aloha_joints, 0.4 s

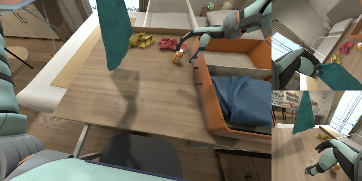R joints 73 69 -34 111 124 -80 55, 483 -122 194, -27 39 -88, 82 58 1, 61, tips 12 2 105, 18 76 106, 3 76 105. L joints 107 60 -34 93 117 -123 81, 541 160 404, 20 -6 -98, -95 25 -21, 1, tips 11 -32 104, 17 -46 105, 4 -46 104. Torso joints 191. Base. Head 9 49. Camera 168 11 425, 49 10 -86, 15 -99 -3
[1.871, 1.047, -0.600, 1.631, 2.038, -2.139, 1.416, 0.01, 0.011, -0.032, 0.104, 0.017, -0.046, 0.105, 0.004, -0.046, 0.104, 1.267, 1.196, -0.600, 1.942, 2.170, -1.393, 0.962, 0.76, 0.012, 0.002, 0.105, 0.018, 0.076, 0.106, 0.003, 0.076, 0.105, 0.191, 0.000, 0.000, 0.000, 0.149, 0.850]

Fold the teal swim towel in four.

[1.872, 1.047, -0.600, 1.631, 2.039, -2.139, 1.417, 0.00, 0.014, -0.047, 0.098, 0.017, -0.037, 0.101, 0.004, -0.042, 0.102, 1.267, 1.197, -0.599, 1.943, 2.170, -1.393, 0.962, 0.77, 0.012, 0.002, 0.105, 0.018, 0.077, 0.106, 0.003, 0.077, 0.105, 0.191, 0.000, 0.000, 0.000, 0.149, 0.850]
